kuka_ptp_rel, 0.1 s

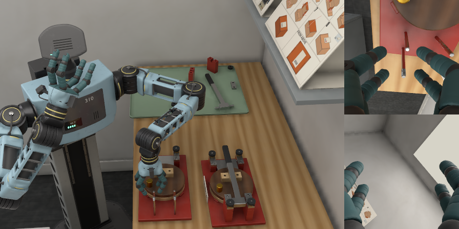R joints 65 28 -26 111 -1 29 120, 352 -69 679, -25 60 76, 29 -70 66, 99, tips 19 -58 131, 19 58 131, -19 58 131, -19 -58 131. L joints 89 39 -87 110 86 -89 -43, 446 101 132, 7 -3 -100, 41 91 0, 38, tips 19 27 131, 19 -27 131, -19 -26 131, -19 27 131. Torso joints 729. Base. Camera 1327 -394 1282, -65 43 -63, 56 83 0

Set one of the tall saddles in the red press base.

R: PTP_REL {A1 -0.02, A2 0.00, A3 0.01, A4 -0.07, A5 0.01, A6 0.07, A7 0.00}
L: PTP_REL {A1 -0.14, A2 1.66, A3 0.13, A4 0.91, A5 0.19, A6 -0.01, A7 1.00}
L: GRIP(37.7)
